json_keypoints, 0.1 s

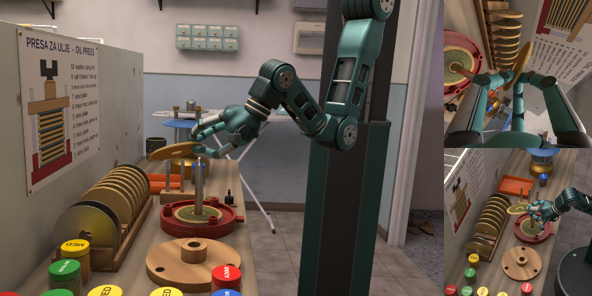R 329 -371 211, -3 -90 -43, -29 -40 87, 4, tips 0 -16 153, 6 4 150, -6 4 149. Base. Camera 1172 -85 374, -95 -25 -20, -26 96 4
{"arm": {"points": [333.2, -262.2, 261.9, 333.0, -365.9, 200.2, 325.9, -375.6, 221.3], "thumb": [0.0, -16.3, 152.7], "index": [6.5, 3.8, 149.9], "middle": [-6.5, 3.7, 149.5]}, "base": [0.0, 0.0, 0.000]}

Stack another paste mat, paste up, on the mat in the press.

{"arm": {"points": [311.5, -237.1, 240.8, 301.4, -347.0, 192.6, 297.9, -353.1, 211.4], "thumb": [0.0, -0.1, 144.6], "index": [-6.3, -4.1, 141.0], "middle": [6.3, -3.1, 140.6]}}
